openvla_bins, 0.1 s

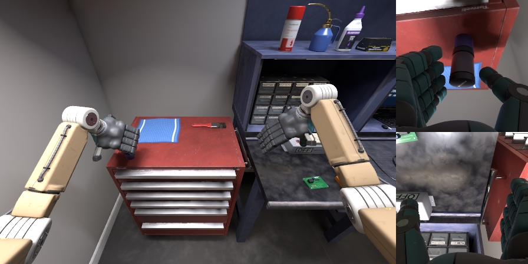R 389 48 715, 1 62 79, -100 0 0, 156, tips 0 -96 181, 43 93 184, 14 93 184, -14 93 184, -43 93 184. L -346 54 744, 9 37 92, -99 -4 12, 64, tips 0 46 180, 43 -44 183, 14 -44 183, -14 -44 183, -43 -44 183. Camera 594, 0 -79 -61

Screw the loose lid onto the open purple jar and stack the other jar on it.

128 128 128 128 128 128 255 128 128 128 128 128 128 128 128 128 128 128 128 128 128 128 128 128 128 128 128 128 108 128 128 128 128 127 128 128 127 128 128 127 128 128 127 128
